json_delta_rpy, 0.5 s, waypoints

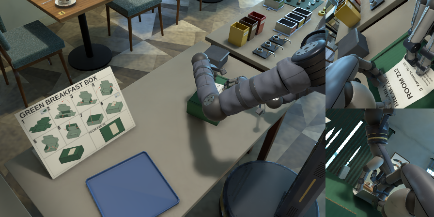R 393 -16 106, 82 3 -57, 57 2 82, 0, tips 16 41 123, 25 51 125, 7 51 124, -10 43 56, -22 42 51. L 480 -15 96, 0 0 -100, -4 100 0, 32, tips 15 -23 124, 24 -70 125, 6 -71 125, -10 -40 66, -22 -40 59. Base. Camera 37 1020 1071, 39 -57 -72, -82 -57 0

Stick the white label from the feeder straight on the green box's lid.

{"right": {"position": {"x": 0.1, "y": 0.3, "z": 1.7}, "rotation": {"roll": -0.1, "pitch": -0.9, "yaw": 0.1}, "thumb": {"thumb_x": -0.1, "thumb_y": -3.2, "thumb_z": 0.2}, "index": {"index_x": 0.1, "index_y": 3.3, "index_z": 0.2}, "middle": {"middle_x": 0.2, "middle_y": 3.1, "middle_z": 0.4}, "ring": {"ring_x": -0.4, "ring_y": -0.4, "ring_z": -0.5}, "little": {"little_x": 0.4, "little_y": 0.0, "little_z": 0.0}}, "left": {"position": {"x": -0.2, "y": 1.2, "z": -16.0}, "rotation": {"roll": 0.0, "pitch": -0.3, "yaw": -0.5}, "thumb": {"thumb_x": 0.0, "thumb_y": -0.4, "thumb_z": 0.0}, "index": {"index_x": -0.2, "index_y": 0.1, "index_z": 0.2}, "middle": {"middle_x": 0.0, "middle_y": 0.4, "middle_z": 0.4}, "ring": {"ring_x": -0.1, "ring_y": 0.7, "ring_z": -1.1}, "little": {"little_x": 0.2, "little_y": 0.0, "little_z": 0.0}}}
